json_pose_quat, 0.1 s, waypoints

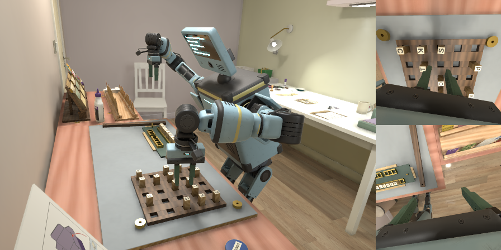R 365 -350 1257, 0 0 -100, 0 -100 0, 110. L 492 466 1072, 0 0 -100, 97 -24 0, 33. Base. Camera 761 1087 1509, -38 -86 -35, -92 39 4
{"right": {"position": [0.365, -0.350, 1.257], "rotation": [0.000, -1.000, 0.000, 0.000], "gripper": 0.110}, "left": {"position": [0.492, 0.466, 1.072], "rotation": [0.000, 0.788, 0.615, 0.000], "gripper": 0.033}, "base": [0.000, 0.000, 0.000]}

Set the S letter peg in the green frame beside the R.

{"left": {"position": [0.500, 0.510, 1.064], "rotation": [-0.002, 0.751, 0.660, 0.001]}}
